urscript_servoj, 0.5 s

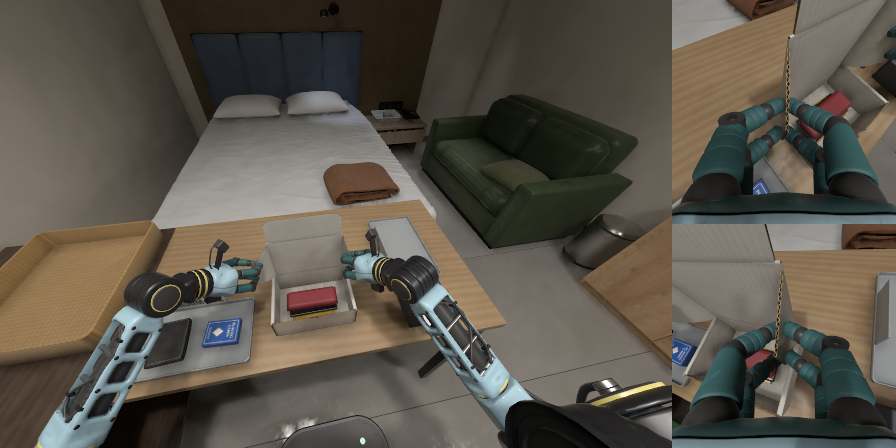R joints -6 20 -17 130 17 -66 107, 479 -117 959, 70 35 -62, 29 -94 -20, 0, tips 18 -7 131, 19 5 130, -19 7 130, -19 -6 130. L joints 3 32 -12 121 51 -64 79, 492 135 959, 53 -55 -64, -65 -75 11, 0, tips 18 7 130, 19 -5 130, -19 -7 130, -19 5 130. Torso joints 755. Base. Camera 132 -14 1458, 70 -13 -70, -18 -98 0
servoj([-0.0999, 0.3501, -0.2969, 2.2763, 0.2989, -1.1473, 1.8750]) # right
rq_move(255) # right
set_thumb([0.018, -0.007, 0.131]) # right
set_index([0.019, 0.005, 0.130]) # right
set_middle([-0.019, 0.007, 0.130]) # right
set_ring([-0.019, -0.006, 0.130]) # right
servoj([0.0441, 0.5638, -0.2180, 2.1093, 0.8831, -1.1164, 1.3843]) # left
rq_move(255) # left
set_thumb([0.018, 0.007, 0.130]) # left
set_index([0.019, -0.005, 0.130]) # left
set_middle([-0.019, -0.007, 0.130]) # left
set_ring([-0.019, 0.005, 0.130]) # left
set_torso([0.755])
set_base([0.000, 0.000, 0.0000])

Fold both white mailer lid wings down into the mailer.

servoj([-0.2855, 0.2116, -0.3869, 2.2959, -0.1202, -0.9249, 2.0654]) # right
set_thumb([0.019, 0.018, 0.116]) # right
set_index([0.019, -0.026, 0.108]) # right
set_middle([-0.019, -0.026, 0.106]) # right
set_ring([-0.019, 0.025, 0.109]) # right
servoj([-0.0534, 0.4245, -0.2371, 2.2189, 0.5661, -1.1289, 1.6495]) # left
set_thumb([0.019, -0.016, 0.117]) # left
set_index([0.019, 0.025, 0.108]) # left
set_middle([-0.019, 0.026, 0.106]) # left
set_ring([-0.019, -0.026, 0.108]) # left
